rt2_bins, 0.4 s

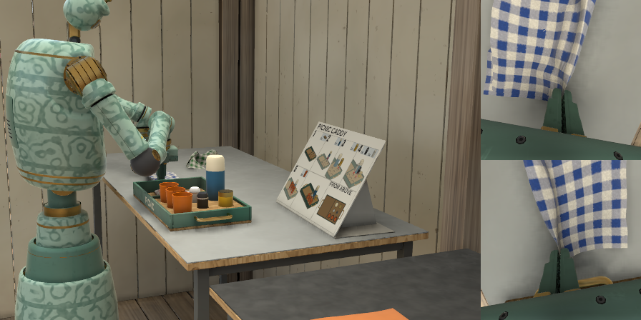R 345 -29 32, 0 11 -99, 100 2 1, 2. L 339 214 34, 0 -14 -99, -100 -1 0, 2. Base. Camera -256 -2318 556, 36 91 -19, 93 -37 0

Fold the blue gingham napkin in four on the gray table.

0 142 128 156 128 128 128 253 143 128 156 128 128 128 251 128 128 128
